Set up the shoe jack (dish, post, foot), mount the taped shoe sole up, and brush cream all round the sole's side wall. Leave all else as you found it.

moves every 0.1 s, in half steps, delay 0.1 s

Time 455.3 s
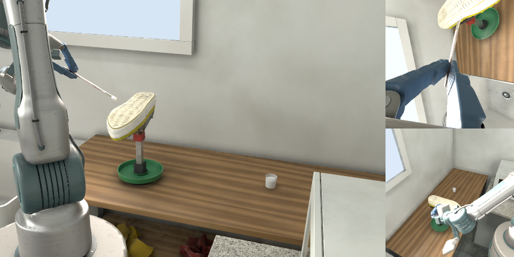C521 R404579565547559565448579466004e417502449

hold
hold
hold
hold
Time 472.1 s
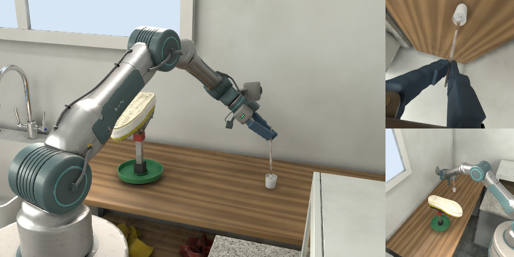C521 R570629564576562481525499597004e474546504

R499512497
R498504499
R498498499
R497488498
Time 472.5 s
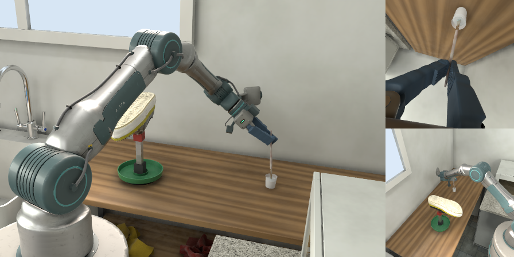C521 R570632563576562481525499597004e475548505

R494476498
R493456500
R490438501
R476422504
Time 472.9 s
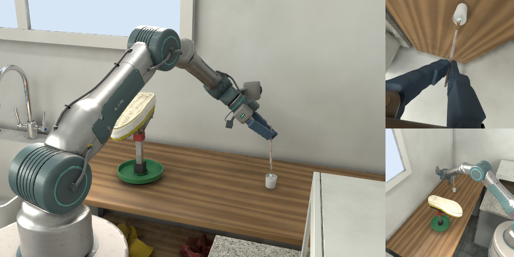C521 R569624564576562481525499597004e473544503

R458416511498498499500
R436420519496494500500
R418428524493490503500
R412432527491482504500
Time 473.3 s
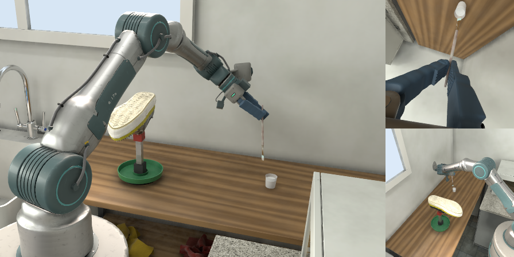C521 R559609567577562482522501598004e467537500

R412434527488476504500
R412436527485470505500
R412436527481466507500
R412436527480464509500
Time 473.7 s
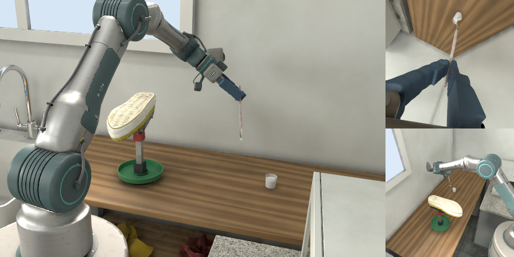C521 R540595573578562492502511599004e455527496

R412434527480462509500
R412434527481460507500
R412436527481460507500
R412436527480460509500
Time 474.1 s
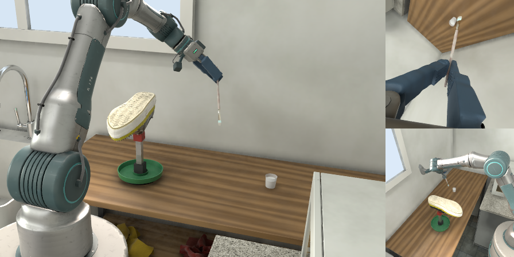C521 R520581579575566504472526592004e445519488

R411436529480460509500
R412436527479460508500
R412436527479460508500
R412438527480460509500
